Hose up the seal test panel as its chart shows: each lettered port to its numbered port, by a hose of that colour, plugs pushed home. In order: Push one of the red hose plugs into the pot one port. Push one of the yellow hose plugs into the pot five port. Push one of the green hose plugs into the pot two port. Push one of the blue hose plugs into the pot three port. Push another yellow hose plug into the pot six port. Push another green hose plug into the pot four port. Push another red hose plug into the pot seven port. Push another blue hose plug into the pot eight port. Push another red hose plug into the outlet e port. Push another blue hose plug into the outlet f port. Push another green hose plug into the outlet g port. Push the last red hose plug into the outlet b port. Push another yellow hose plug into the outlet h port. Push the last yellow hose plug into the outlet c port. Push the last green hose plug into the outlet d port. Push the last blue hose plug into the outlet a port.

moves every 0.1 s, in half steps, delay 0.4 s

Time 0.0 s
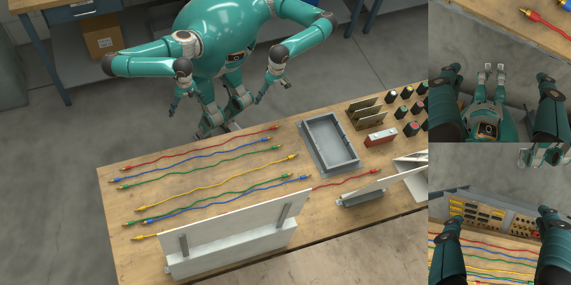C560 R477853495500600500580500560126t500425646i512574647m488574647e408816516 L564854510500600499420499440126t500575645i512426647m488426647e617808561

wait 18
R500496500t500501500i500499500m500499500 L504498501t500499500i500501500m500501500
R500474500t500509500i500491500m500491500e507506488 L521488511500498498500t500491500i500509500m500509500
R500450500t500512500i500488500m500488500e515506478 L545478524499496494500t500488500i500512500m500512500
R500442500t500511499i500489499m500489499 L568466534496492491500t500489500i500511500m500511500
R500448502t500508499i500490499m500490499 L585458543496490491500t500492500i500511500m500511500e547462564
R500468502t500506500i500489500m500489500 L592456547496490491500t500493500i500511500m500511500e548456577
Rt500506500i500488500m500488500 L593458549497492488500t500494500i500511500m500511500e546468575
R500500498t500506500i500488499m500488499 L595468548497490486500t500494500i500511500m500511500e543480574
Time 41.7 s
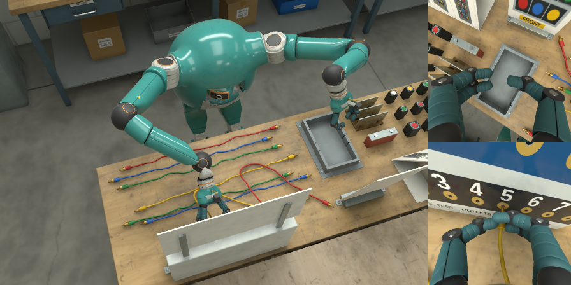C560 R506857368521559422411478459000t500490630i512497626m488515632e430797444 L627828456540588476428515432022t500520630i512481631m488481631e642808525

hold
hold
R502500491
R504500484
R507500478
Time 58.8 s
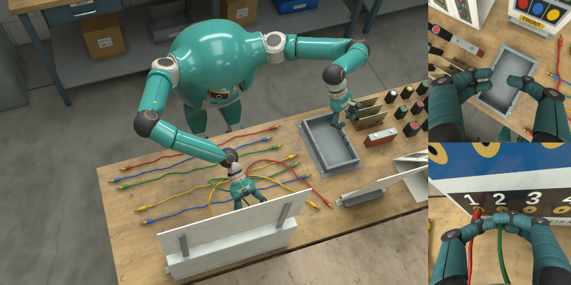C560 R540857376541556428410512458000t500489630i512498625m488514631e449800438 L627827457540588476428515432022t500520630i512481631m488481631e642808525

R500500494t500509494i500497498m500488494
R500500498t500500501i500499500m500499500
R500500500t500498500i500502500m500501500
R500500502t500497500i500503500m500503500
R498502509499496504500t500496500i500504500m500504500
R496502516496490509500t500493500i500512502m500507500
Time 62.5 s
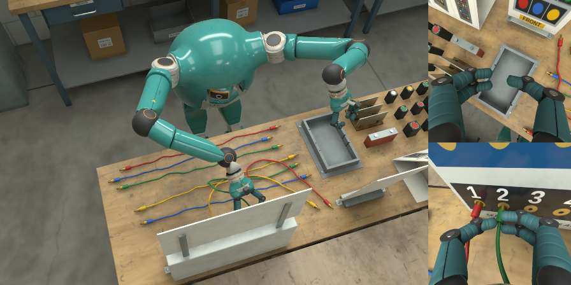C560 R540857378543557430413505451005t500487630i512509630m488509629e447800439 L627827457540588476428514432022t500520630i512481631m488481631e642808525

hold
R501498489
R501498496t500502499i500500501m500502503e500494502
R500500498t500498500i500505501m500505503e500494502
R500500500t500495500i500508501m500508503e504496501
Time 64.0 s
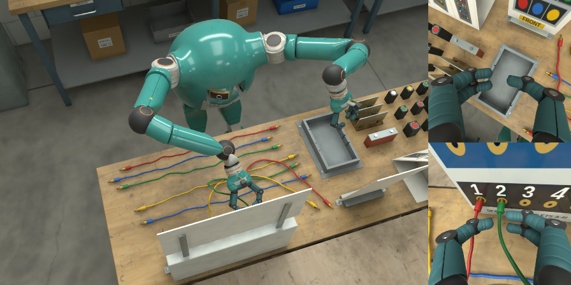C560 R536853384539557427410504456019t500482630i512517631m488518631e445797440 L627828456540588476428515432022t500520630i512481631m488481631e642808525

R400506478502538508500e471496507
R399508476504538507500e473500507
R401506473504536507500e473502507
R401506473502536508500e473502507
R399506474502538508500e477502506
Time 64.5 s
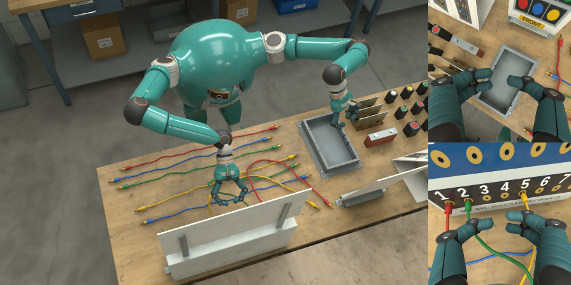C560 R516849385510560421401499486018t500482630i512517631m488517631e441790444 L627827456540588476428514432022t500520630i512481631m488481631e642808525

R401508475502538508500
R399508474502538508500
R401508473504536507500
R401508475503536505500
R406510478502536508500e494506500
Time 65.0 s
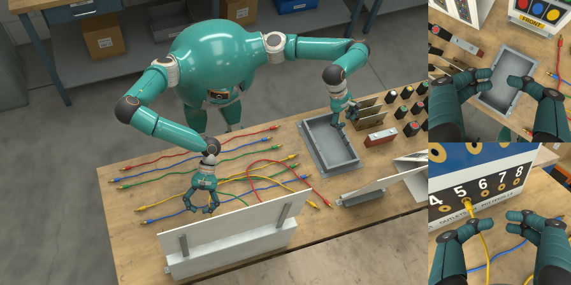C560 R488851378480562424402493520018t500482630i512517631m488517631e434790446 L627828456540588476428514432022t500520630i512481631m488481631e642808525

R416514484502538508500
R430516493502538508500
R447522501502536508500
R460524506502536508500
R470526512502536508500
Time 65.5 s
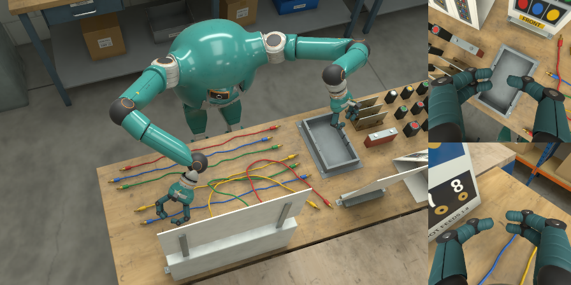C560 R461853372452562438415486551018t500482630i512517631m488517631e429793446 L627827456540588476428515432022t500520630i512481631m488481631e642808525

R477528516504536507500
R480530517503536505500
R482530519501534506500
R485524516501526506500
R490516511501518504500
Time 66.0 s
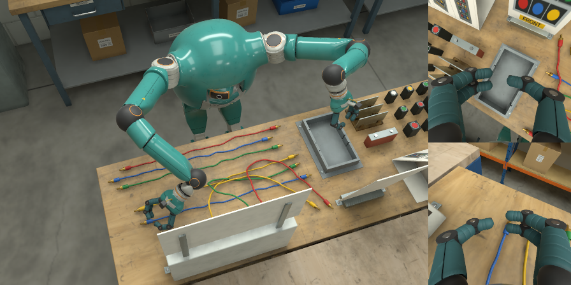C560 R448859374431559459438480576018t500482630i512517631m488517631e434797442 L627828456540588476428515432022t500520630i512481631m488481631e642808525

R495508505500510502500
hold
hold
hold
R498518499500494500500t500498500i500502500m500502500
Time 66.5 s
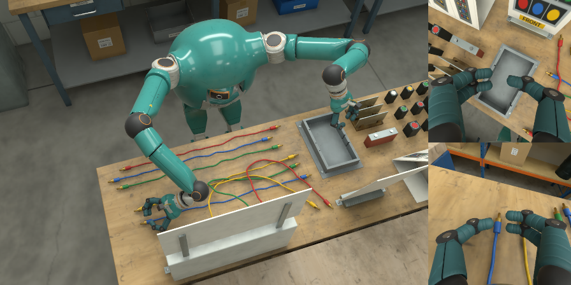C560 R444865378420557479459476588018t500482630i512517631m488517631e441803438 L627828456540588476428515432022t500520630i512481631m488481631e642808525

R498536500500490500500
R498542500
R500532500
R502518500500498500500
hold
hold
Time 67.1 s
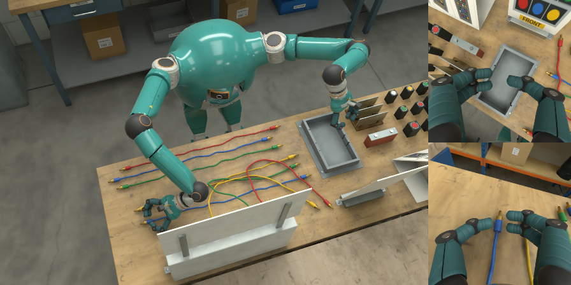C560 R444869378421557476457476587021t500481630i512518631m488518631e440805438 L627828456540588476428515432022t500520630i512481631m488481631e642808525

hold
R500504500t500505500i500495500m500495500
R500500500
Rt500505500i500495500m500495500
Rt500503500i500495500m500495500
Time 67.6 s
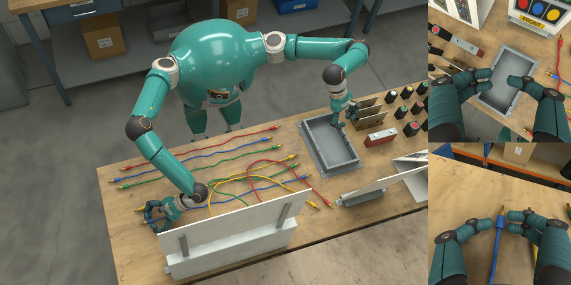C560 R444873378421557475456477587021t500481629i512519631m488519631e441807437 L627828456540588476428514432022t500520630i512481631m488481631e642808525

Rt500503500i500495500m500495500
Ri500495500m500495500
Rt500498500i500495500m500500499
Ri500495500m500500499
Rt500500499i500500499m500498499
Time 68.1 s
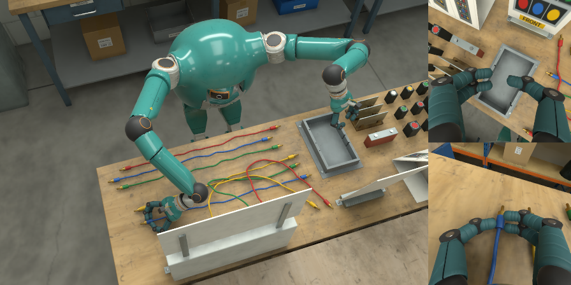C560 R444873378421557475455476586010t500486629i512513631m488513631e440807437 L627828456540588476428515432022t500520630i512481631m488481631e642808525

Rt500508496i500496497m500493497
Rt500515492i500491494m500487494
Rt500515490i500489493m500486492
R498500500t500513491i500493496m500485492
R498496500t500514490i500496498m500483490
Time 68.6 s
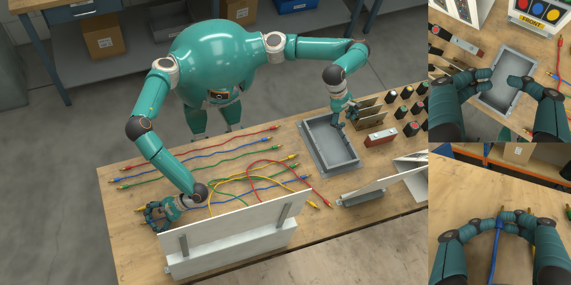C560 R444873378421557475455476586008t500485629i512507630m488513631e441807437 L627828456540588476428515432022t500520630i512481631m488481631e642808525

R500488500t500511493i500500501m500485492
R501468498t500507496i500503502m500488494e501480506
R501452498500498498500e498470509
R503452497499486496500
R505462495500474494500
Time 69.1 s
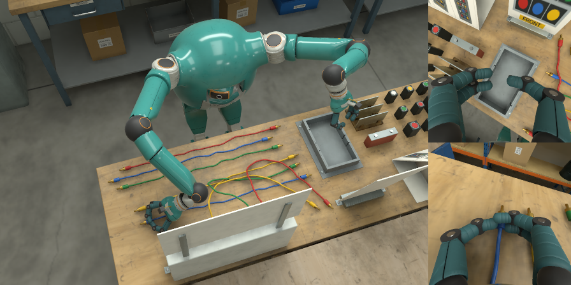C560 R444872378421557475455476586001t500489629i512499625m488514632e440806438 L627828456540588476428515432022t500520630i512481631m488481631e642808525

R506468492500468492500t500508495i500499500m500487494
R508466492498464490500
R513466493497462488500
R516466492497462488500
R521470493498462490500
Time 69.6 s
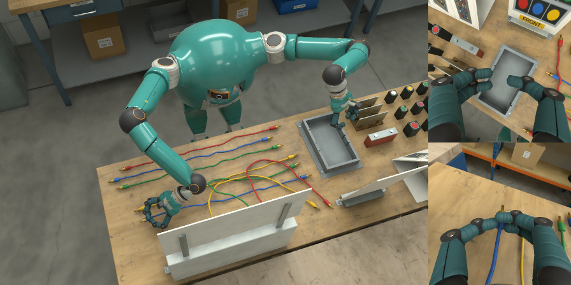C560 R445862377427559465444478580002t500488629i512501627m488514632e436799441 L627828456540588476428514432022t500520630i512481631m488481631e642808525

R523474494498464490500
R526476496498464490500
R526478498500464490500
R531480499500462490500
R535484499498462490500
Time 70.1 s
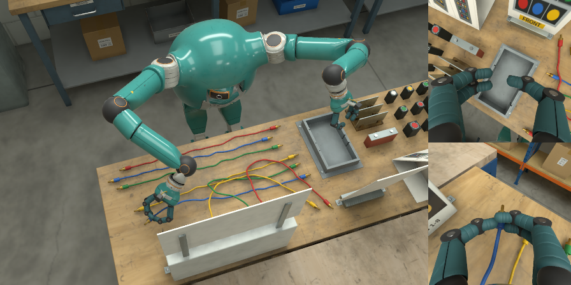C560 R450853375449564442418486556002t500488630i512500627m488514632e423794448 L627828456540588476428514432022t500520630i512481631m488481631e642808525

R537486501498462490500
R542486502497462488500e472502521
R551488506499464488500e482498517
R564492509500464490500
R584498514498464490500
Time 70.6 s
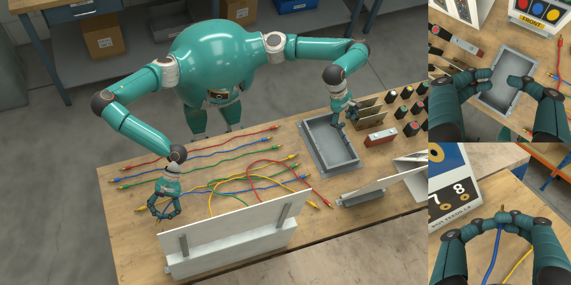C560 R459848374478566428403494525002t500488630i512500627m488514632e412795455 L627828456540588476428514432022t500520630i512481631m488481631e642808525

R599504518498466490500
R609510522498468492500e533492477
R609512524500470492500e539490476
R607510525500470490500e539494476
R605512523498470490500e539502474
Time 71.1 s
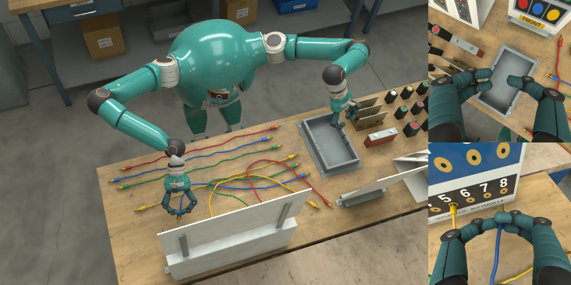C560 R477846376509565425400504492002t500488630i512500627m488514632e408795458 L627828456540588476428515432022t500520630i512481631m488481631e642808525

R601514518498470492500e543504473
R592518512500474494500t500508496m500487492e545506472
R577522503500484494500e547506474
R562526493499492496500
R548532486
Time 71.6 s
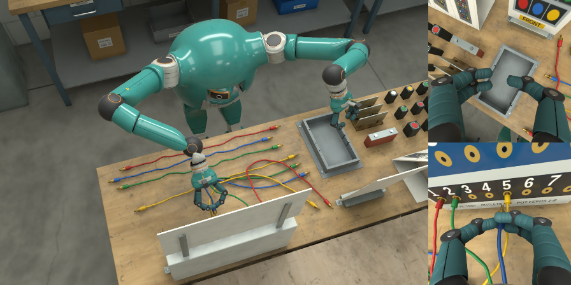C560 R507849382534562430407511464002t500488630i512500627m488514632e419794451 L627827456540588476428515432022t500520630i512481631m488481631e642808525

R539526484
R522518488
hold
hold
hold
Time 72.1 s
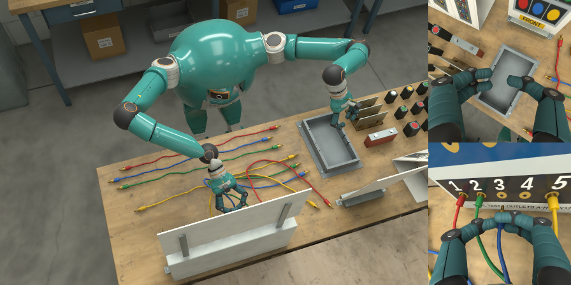C560 R525855381543561434412513455002t500488630i512500627m488514632e432796444 L627828456540588476428515432022t500520630i512481631m488481631e642808525

hold
R501500489494504500500
R503498479487506497500
R505498478489506497500
R506498482493504498500
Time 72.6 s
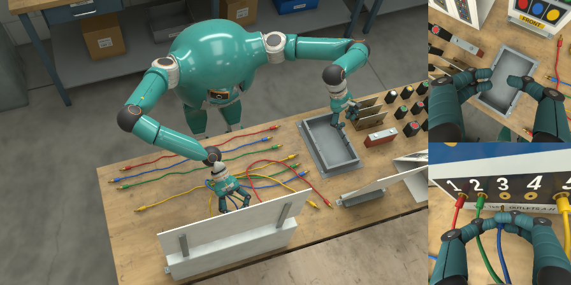C560 R527857380543561434412513455002t500488630i512500627m488514632e435797442 L627828456540588476428515432022t500520630i512481631m488481631e642808525

R506498484
R505498486
R502500491
Ri500499500m500486492
R501500496t500510494i500498499m500484491
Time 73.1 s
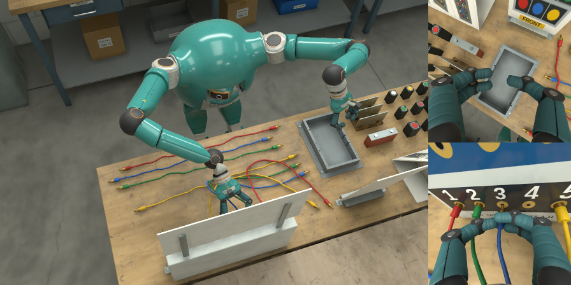C560 R528856375542555428410512457002t500488630i512500627m488514632e437800441 L627828456540588476428515432022t500520630i512481631m488481631e642808525

Rt500512492i500497498m500483490
Rt500514491i500496497m500482489
Rt500516489i500495496m500480487
R500500494t500517488i500494496m500479486
R502500491
R503500487t500518488m500478486
R503500487
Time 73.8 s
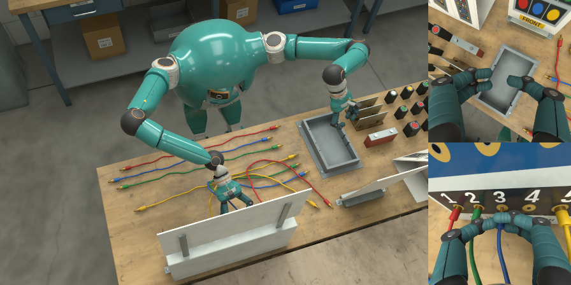C560 R528856374542555428410512457001t500488630i512499626m488514632e437800440 L627827456540588476428515432022t500520630i512481631m488481631e642808525

R503500487
hold
hold
hold
R501500496t500513492i500496498m500483491
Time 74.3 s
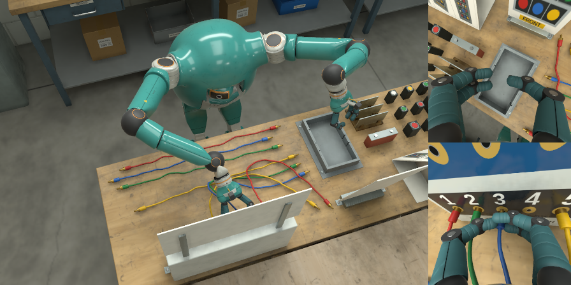C560 R529856373542555428410512457000t500489630i512498626m488514632e438801440 L627827457540588476428515432022t500520630i512481631m488481631e642808525

R500500500t500504498i500499499m500495498
Rt500499500i500501500m500501500
R500500502t500498500i500502500m500502500
R498500509499496504500t500496500i500503500m500504500
R498502515498492509500t500495500i500506500m500504500e495488505
R498504517496490509500t500495500i500515503m500506499e497490505
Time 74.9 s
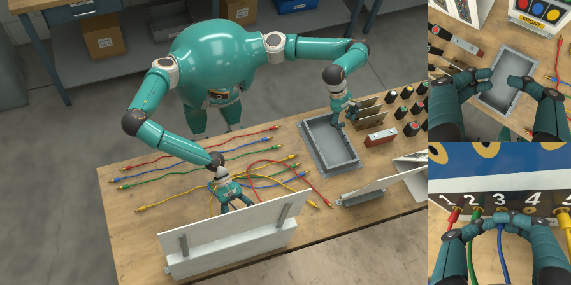C560 R529856373542555428410512457000t500489630i512498626m488514632e438801440 L627828456540588476428515432022t500520630i512481631m488481631e642808525

R498504515496492509500i500514504m500503499e497490505
Rt500498499i500511503m500499499
R499498502500498502500m500497499
Ri500503501
R500500500
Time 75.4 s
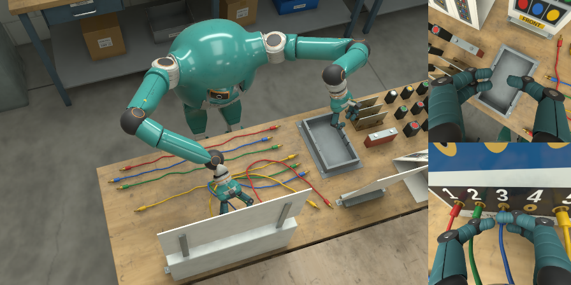C560 R528857376542556429412507453012t500483630i512505627m488519632e437799441 L627828456540588476428514432022t500520630i512481631m488481631e642808525

Rt500505501i500496501m500496500
Rt500505500m500495500
Rt500505500i500495500m500495500
Rt500504500m500495500
Rt500501499i500498499m500498499
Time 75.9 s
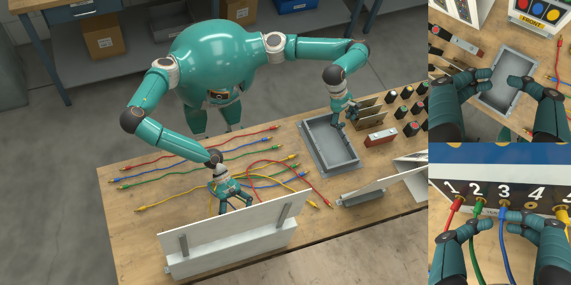C560 R528857377543557429413504451018t500482629i512516630m488518631e437798441 L627828456540588476428515432022t500520630i512481631m488481631e642808525

Rt500506496i500493497m500494497
Rt500501499i500498499m500498499
R502502500t500505497i500495497m500494497
Rt500498503i500503502m500500501
R500500500t500498502i500503502
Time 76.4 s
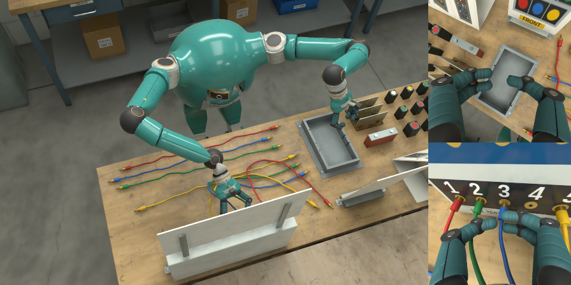C560 R528857377542557429413504451006t500488629i512510630m488512630e437798441 L627828456540588476428515432022t500520630i512481631m488481631e642808525

hold
hold
R501500498
R502500491
R503500487
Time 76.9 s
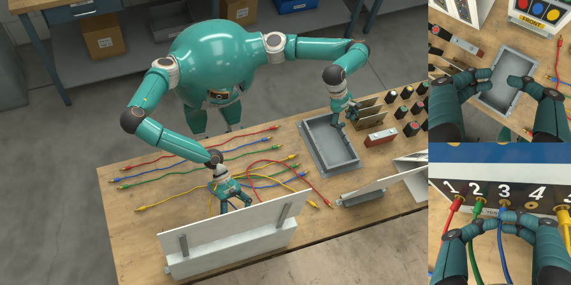C560 R528857377543557430413504451003t500489629i512509630m488510630e437798441 L627828456540588476428515432022t500520630i512481631m488481631e642808525

R502500485
R503498481
R505498478t500501500m500501502
R504498476
R504500474t500502500m500503504
R506500474
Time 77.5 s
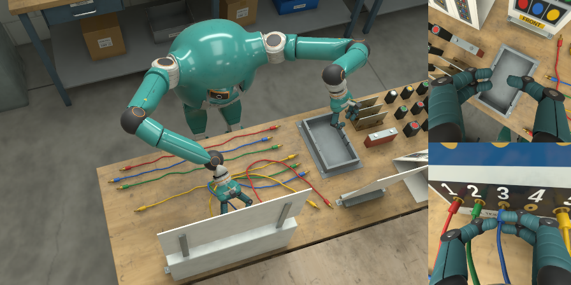C560 R528857375542557430413505451004t500488629i512509630m488509629e438799441 L627827457540588476428515432022t500520630i512481631m488481631e642808525

R506500476t500504498i500498499m500501502
hold
hold
Ri500497499m500500502
R504496483
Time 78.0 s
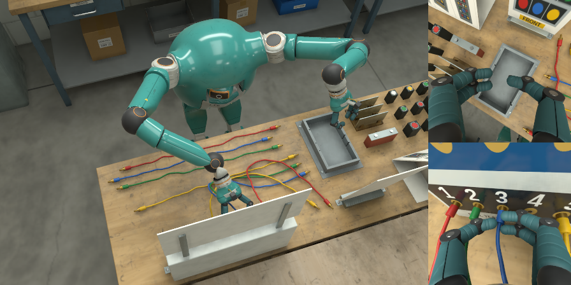C560 R529857373543557430413505451005t500487629i512510630m488508627e439799440 L627827457540588476428514432022t500520630i512481631m488481631e642808525

R501498489t500502499i500499500m500502503
R501498498t500498500i500505501m500506504
R500498500t500495501i500509502m500508504
R500500500t500494501i500508501m500509504
Rm500509503
